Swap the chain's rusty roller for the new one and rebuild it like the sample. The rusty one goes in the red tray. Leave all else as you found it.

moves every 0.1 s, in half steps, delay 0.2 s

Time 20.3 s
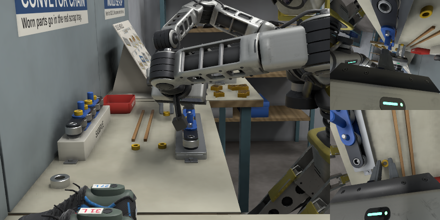C514 R497581539499594466400500504019e531508618 L511562488525552582405500530000e560520410

R498510501e499500496
R498520501e499500496
R498520501e497504497 L499500498
R501512502500502500513
R500506500
hold
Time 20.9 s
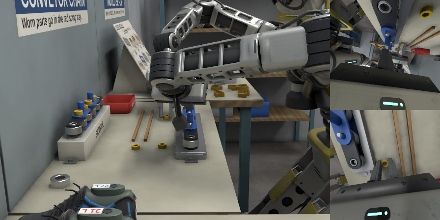C514 R497584539499594466400500504019e530509618 L511562488525552582405500530000e560520410

hold
R500498500
R500486500
R501472498
R505452488
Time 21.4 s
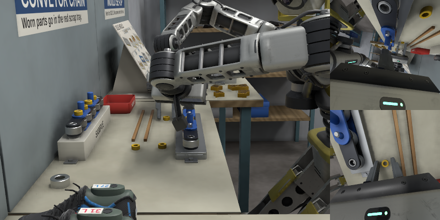C514 R497583539499594466400500505032e530508618 L511562488525552582405500530000e560520410

R509440473
R516438448
R523448429
R528460417
R531470410
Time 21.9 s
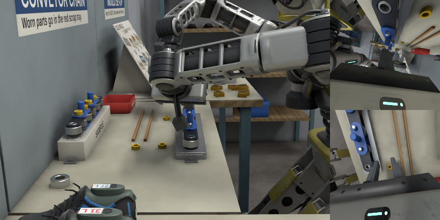C514 R500569529499594466400500505032e531502611 L511562488525552582405500530000e560520410

R531478406e498478420
R529486406e499482417
R531494406 L500500500
R531504410
R523514429
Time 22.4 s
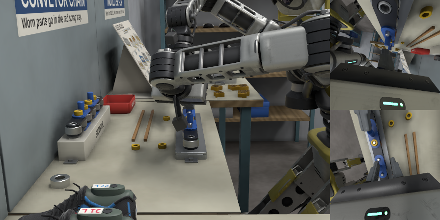C514 R508564504499594466400500505032e530497590 L511562488525552582405500530000e560520410

R515518452
R506514477
hold
hold
hold
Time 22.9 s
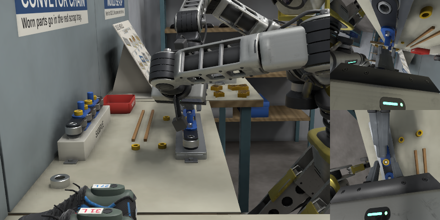C514 R511567492499594466400500505032e529499579 L511562488525552582405500530000e560520410

hold
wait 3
R498512501500498500500 L500514500
R498524501 L498526501
R500526500 L498532501
R500518500 L499530498
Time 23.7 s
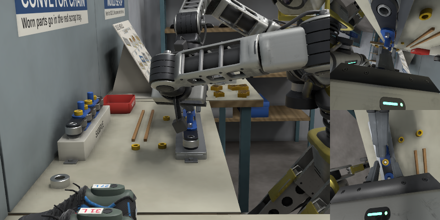C514 R511569493499594466400500504032e529500579 L511564488525551582405500530000e560520410

L501532498
R498506499
hold
R498502499500500500468
R498500499
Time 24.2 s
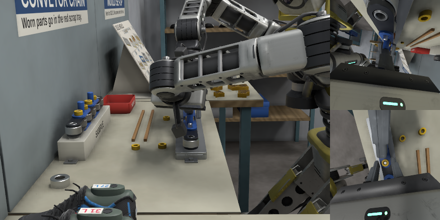C514 R511572493499594465400500504032e528501579 L511564488525549584405498530000e559521410

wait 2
R498494499
R498484499
R498470499
R498456499 L503534497
R496460507 L503520497
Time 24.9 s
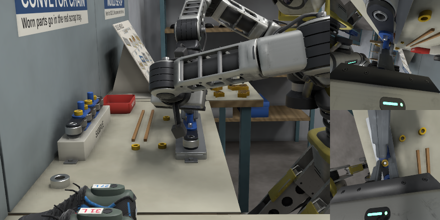C514 R511572493499594466400500504019e529500579 L511564488525548584405498530000e559521410

R488482518500500500500 L501498496
R484494532 L499484498485500500500
R482502540 L500478500480496502500
R482508545 L500480500472494504500
R480514545e500500535 L497488497466492505500
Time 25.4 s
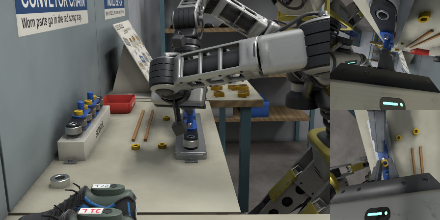C514 R509565498498594465400500504019e529498586 L511562487525554580404501529000e560519410

R482514545 L497490497462492507500
R481514543 L499488496462492507500
R481518543 L499488498462492507500
R481520543 L500492500462492505500
R483520542 L501496504462492505530
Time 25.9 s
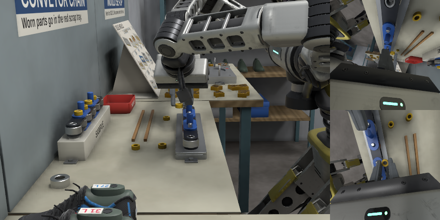C514 R504568509498594465400500504019e529500596 L511559487516578561402503522000e561508413

R483520542 L502504506462492507500
R483520542 L502514506464490506500
R482522540 L501518502464490506500
R482526538 L500520500462492507500e482452547
R484528538 L501520498462492505500e477464544
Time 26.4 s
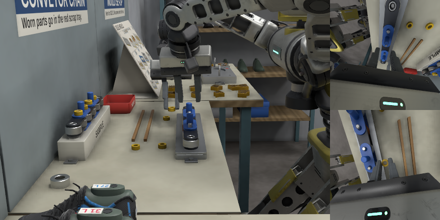C514 R500573521498594465400500504019e528503605 L511560488507595532401503512030e559492424

R486528531 L501518496466492505500e473478537
R491526521 L499512496470494504500e475486530
R496518509 L499508496480496504500e481492520
R499508504 L499504498490498501500e490498509
hold
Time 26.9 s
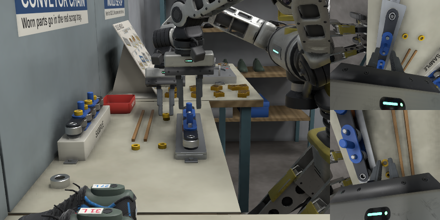C514 R496580529499594465400500504019e528507609 L511564487501600502400501505030e554486433

L500500500
hold
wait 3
L502500501
hold
L500500500
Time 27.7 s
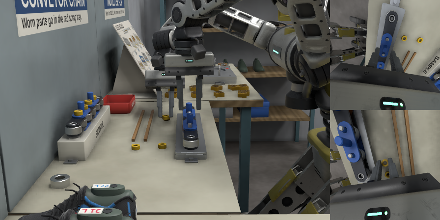C514 R496580529498594466400500504019e528507610 L511564487501600499400501504030e553486433

hold
R500502500 L500504500
R500512500 L498518501e490512493
R500520500 L496530501501498502500e482526487
R500520500 L496530501e482526487
R502512499 L500522500e487518489
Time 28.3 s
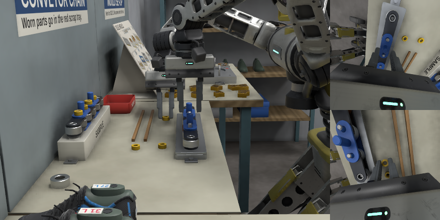C514 R496583529499594466400500504019e527508609 L511567487500600500400500504030e551489432

hold
R500502500
hold
R500502500502502499513 L500500500500500500470
hold
R500500500500500500500
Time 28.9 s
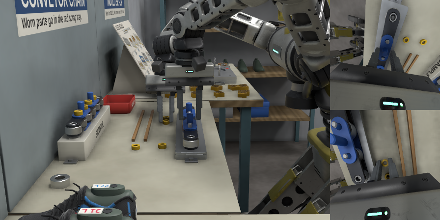C514 R497584529498594466400500504019e527508609 L511570487500600500400500503030e549491431

R498500501
R500492500 L500496500
R500480500 L500488500
R500476500 L500476500
L500464500
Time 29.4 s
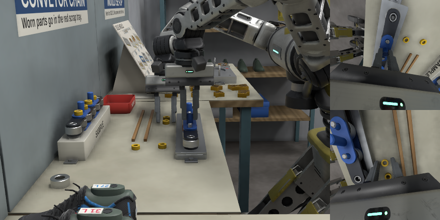C514 R497583529499594466400500504032e527508609 L511570487500600500400500503015e550491431

R505484495504500499500 L491468482
R515462487512500499500 L476484451
R526444474519500501500 L462506426
R537442462525500501500 L456524413
R547446453527500499500 L453540414
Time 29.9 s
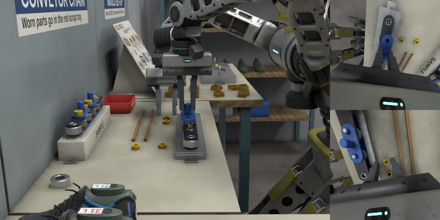C514 R499576527499596471400500504032e529502604 L507564480500600500400500503015e554493426

R552452448529500498500e524454408 L451548416
R546468456527500499500 L458548439
R536490467523500500500 L470542473500502500500
R522502481515500500500 L481530499
R510504491 L491514505
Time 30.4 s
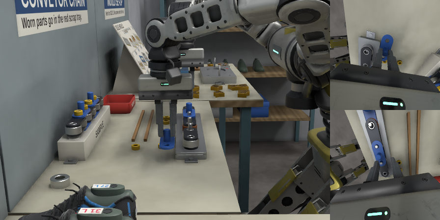C514 R510564515500600495400500504032e534492583 L495575461500600500400500503015e552502421

R501500498502500499500
hold
hold
R500518500 L501508502500498500500
R500532500 L501518504500496500500
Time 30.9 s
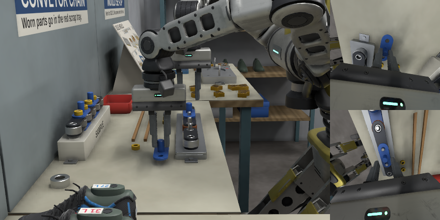C514 R512564513500600500400500504032e534492580 L494578461500600500400500504015e550502422

R500532500 L501518504
R500522500 L501510502
L500504500
hold
hold
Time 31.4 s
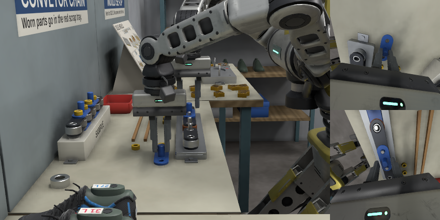C514 R512571513500600500400500504032e532494579 L494581462500600500400500502015e549503422

R499500498498500501468 L500502500500500500515
hold
R500500500500500500500
hold
R500496500 L502488499
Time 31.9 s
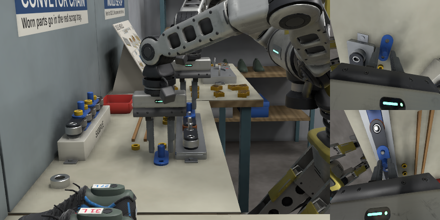C514 R512571513500600500400500504015e532494579 L494581462500600500400500502030e549503422

R500488500 L502468499
R500474500 L500464500
R500462500 L500480500
R490464517 L500494500
R475478544
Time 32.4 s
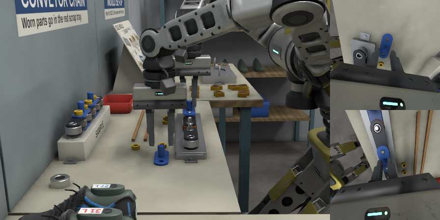C514 R512567513500600500400500504015e533493580 L494576462500600500400500502030e551501422

R455496561 L509488502
R433510557e487514535 L526470505e523500487
R418518542 L541462526500500500512
R411524530 L545470562500502500500
R408530520 L542482590
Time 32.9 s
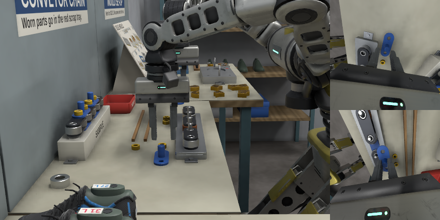C514 R501565525500600500400500504015e531495589 L497572463500600500400500502030e554500421

R409534509 L539490601
R413536494 L537498602e465466552
R414538477 L531506603e452486549
R431534463 L522512593e446504543
R459526458 L514514573502502499500e449514533
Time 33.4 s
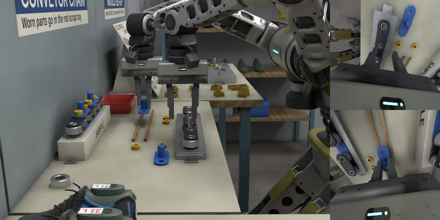C514 R477573528501600500400501504015e524511579 L509568487500600499400500503042e547492432

R482514466 L507512548e464514521
R495504481
hold
hold
hold
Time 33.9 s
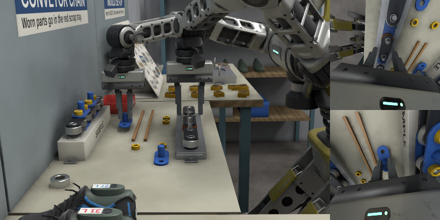C514 R469578521500600500400500504015e523519568 L512571500500600500400500504042e540494438

L500500500
R500500500 L500502500
R502510499 L500512500e491514496
R501518498 L498522501e483526492
R501518498 L498522501e484522496
R500512500 L500516500e492510500
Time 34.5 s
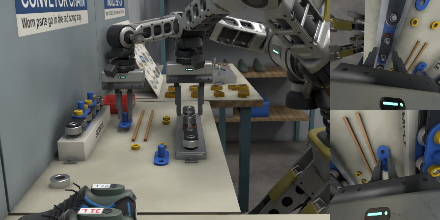C514 R469579521500600500400500504015e523519568 L512572500500600500400500504042e538496437

Le496504501
hold
R500500500 L500500500
R500500500500500500515 L500500500500500500460
L500500500500500500460
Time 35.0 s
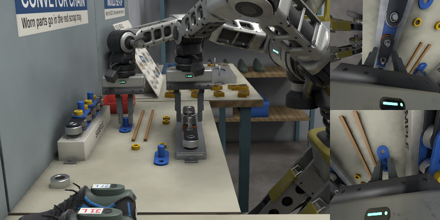C514 R469581521500600500400500504015e523520568 L511575500500600500400500504042e537498437

L500500500500500500469
hold
R500498500 L500498500
R500480500 L500492500
R500462500 L500482500
R499468498 L500468500
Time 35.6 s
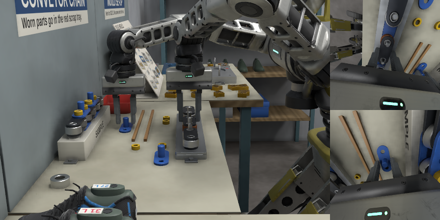C514 R469581521500600500400500504030e523519568 L511575500500600500400500504031e537498437

R504488505 L498458494
R511492538 L493466460
R524482570 L488482422
R554474566500500500500 L480494400e547540431
R583474537e522430579 L472500396e543546438
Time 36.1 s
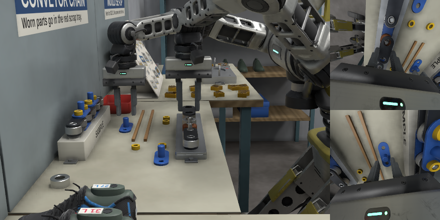C514 R471575526500600500400500504030e523512578 L510567495500600500400500504031e544498430

R598478499e529438542 L464508396e536544450
R598484470499500498519 L456512398e529540463
R592490445 L447518403e518534474
R584496430 L443522408e506528484
R575502418 L435528417
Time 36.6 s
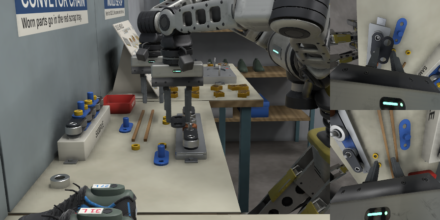C514 R493569528499600499400500504049e529498588 L501568468500600501400500504031e553509417

R564506411 L427534427
R550512405 L426542467
R537516402500500500500 L430546510
R522518417 L451536541e447482546
R512514438 L477520552
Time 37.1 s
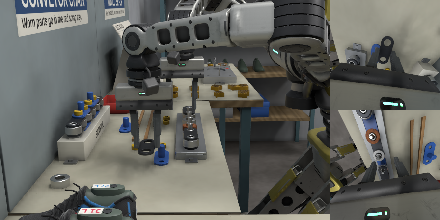C514 R509571505500600500400500504049e532498569 L483577452500600500400500504031e544512421

R503508468 L494504537
R501504487
hold
L501500502
hold
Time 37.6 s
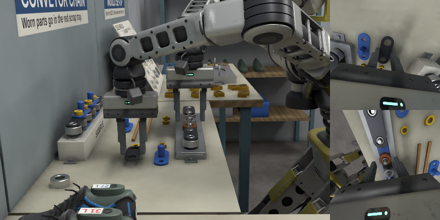C514 R511573493500600500400500504049e533502560 L478581460500600500400500504031e540509426

R498512501 L501510502
R498526499e487522499 L502520501
R498528499e484530501 L502520499
R499520498e486524502 L500512500
R500510500 L500504500
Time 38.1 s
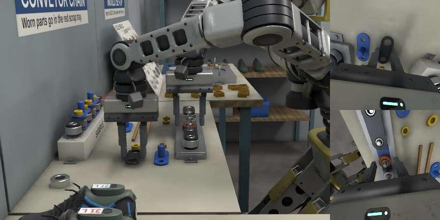C514 R511577493500600500400500504049e531506561 L479584460500600500400500504031e539510426

L500502500
hold
R500500500500500500460 L500502500500500500511
R500500500500500500460
R500500500500500500465
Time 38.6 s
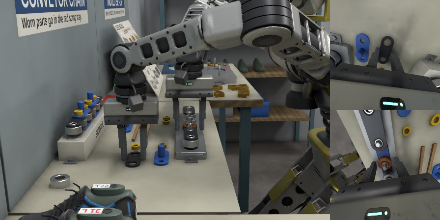C514 R511579493500600500400500504035e530507561 L479585460500600500400500504042e539510426

hold
R500498500
R500486500 L500490500
R499470498 L499478498
R500450500 L493474491498510501500
R497438505 L485478485496520501500
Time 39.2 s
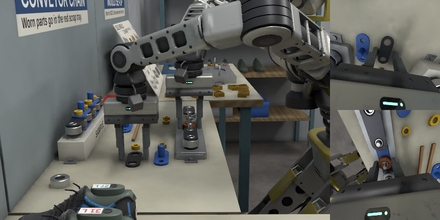C514 R511576493500600500400500504035e531506561 L479583460500600500400500504042e539509426

R478448531 L475482478497530503500
R455468563501500502500 L469486471495534504500
R442488581 L468490469495536504500
R439496586501502502500 L468492469495538504500
R441500585501502502500 L468494468495538505500
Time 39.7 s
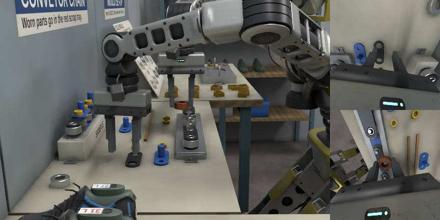C514 R503565504499600500400499504035e529501571 L472578454497600497405498530042e538509427

R439502586 L465494466495538505500
R439504586501500504500 L465494466495536504500
R439504586e497500557 L466496468495536504500
R441504585501502504500 L467496470495538505500
R441504585 L466498468495538505507
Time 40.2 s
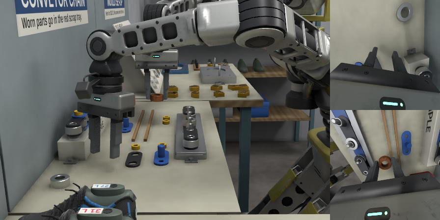C514 R488566528497600500400497505035e527502589 L463577446492599494421497561042e536511428

R439506586501500502500 L466498468493538504500
R439508586501500502500 L466498468493538504500
R439508584499502504500 L466500468495538504500
R441508583 L468502468495538505500
R441510585501500504500 L467504470495538505500
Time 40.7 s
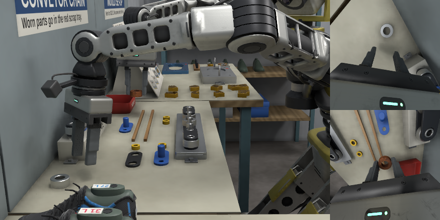C514 R472568551494600500400494506035e526506602 L454576437486599494447498584049e533514430

R442512583 L467504470495536504500
R453514568501500504500 L473506477495532504500
R466516549 L483508484495528504500
R482510524 L491506492497518503500e497498505
hold
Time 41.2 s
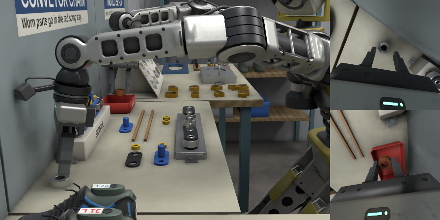C514 R459571570492600500401492506035e525512608 L447578431480598495475500597049e529518432

R498498501
hold
R500500500 L501502498
R501520496500502500500 L499514498
R502542493 L499528498e493500506
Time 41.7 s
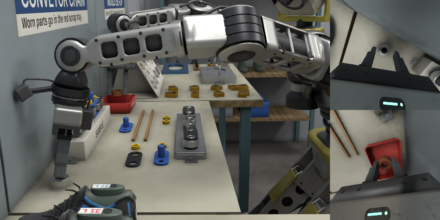C514 R458572571491600500401491506035e525513608 L446578430479598495478500598049e529517433

R500548494 L498530499502500499500e493498510
R499540498e496512499 L498518501e494498508
R499526498e500506500 L500510500500500500500
R502518499e499506502
Re501502502
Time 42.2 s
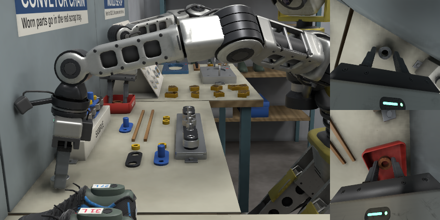C514 R458582570491600501401491507035e524516607 L446583430480598496478500598049e528517434

hold
hold
R500500500500500500511 L500500500500500500460
L500500500500500500460
L500500500500500500490
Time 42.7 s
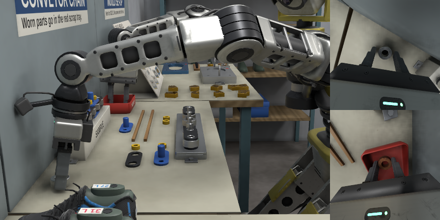C514 R458583570491600501401491507037e524517608 L446584430480598495478500598035e528517434

L500500500500500500490
R500498500 L500498500500500500490
R500488500 L500490500
R500474500 L502478501500498500500
R500456500 L517470516500490500500
R499446498500500500484 L534470532500480500500
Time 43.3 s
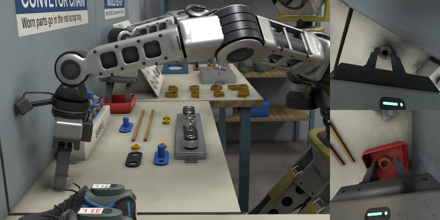C514 R458581570491600501401491507046e524515608 L446582430480598495478500598035e528516434

R505454480 L549470548500470500500
R510472462 L560474556500466500500
R512486449499500498500 L565478561500464500500
R514494446 L565480561502462499500
R513498444499498496500 L566482562501462498500
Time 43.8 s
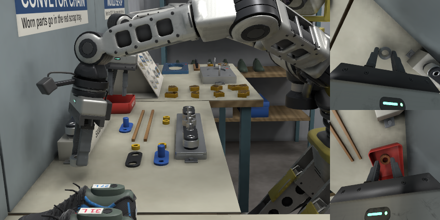C514 R459571565492600500401492507030e524511603 L457575441481598491456500590035e538504431

R513500444 L566484562501462498500e522476498
R513502442499500498500 L566484562500462500500e520484496
R513502444501500498500 L565484561500460500500e515490494
R513502444501498496500 L566484562500462500500e511488501
R513504444 L566484562502462499500e505492503
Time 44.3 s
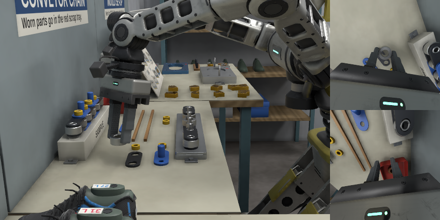C514 R463571550494600500400494506030e523512593 L475571457485598485428500570035e544497430

R513506444499500498500 L566486562501462498500e502492506
R513504444499500498500 L566486562499462498500e496496507
R513506444 L566488564500462500500e494492514
R513508444499498496500 L566490564500462500500e491494513
R514510446 L566490562502462499500e485498515
